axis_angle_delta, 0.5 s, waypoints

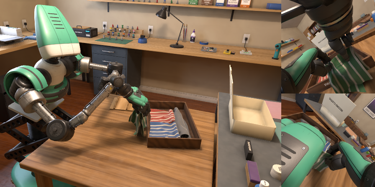R 658 -92 875, 6 7 -100, 96 25 8, 0, tips 16 42 122, 23 58 124, 6 57 123, -10 43 56, -22 42 51. L 637 -25 888, 55 8 -83, -81 -21 -55, 0, tips 16 -41 123, 24 -55 125, 6 -54 124, -10 -43 56, -22 -41 51. Base. Camera 856 -1016 1425, -20 89 -42, 97 24 4

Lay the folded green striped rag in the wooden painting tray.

right position: 12.5 3.2 -6.6; rotation: 0.95 -0.31 0.08 3.5; gripper: 0.0; thumb: 0.1 1.0 -0.4; index: -0.1 -0.6 -0.2; middle: 0.0 -0.4 -0.2; ring: 0.0 0.0 0.0; little: 0.1 0.0 0.0
left position: 13.1 3.2 -7.0; rotation: -0.75 -0.32 -0.58 3.6; thumb: 0.1 -1.2 -0.5; index: -0.2 0.7 -0.2; middle: 0.0 0.5 -0.3; ring: 0.0 0.0 0.0; little: 0.0 0.0 0.0
base: 0.0 0.0 0.0
